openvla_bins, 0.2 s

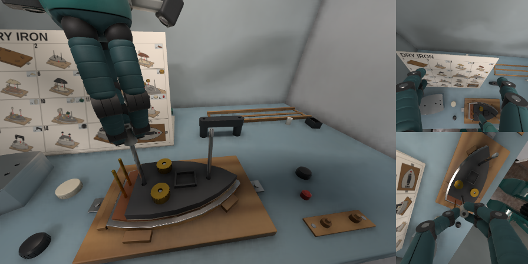R -88 -7 160, 0 87 49, 59 39 -70, 5, tips 0 -11 145, 12 11 146, -12 11 146. L -241 -315 171, -1 46 89, 99 -12 8, 126, tips 0 75 145, 12 -74 147, -12 -74 147. Base. Head -8 32. Camera 225, 0 -85 -53

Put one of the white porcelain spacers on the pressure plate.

128 135 132 128 128 128 0 128 128 128 128 128 128 128 128 128 128 128 128 128 128 128 255 128 128 128 128 128 128 128 128 128 128 128 128 128 128
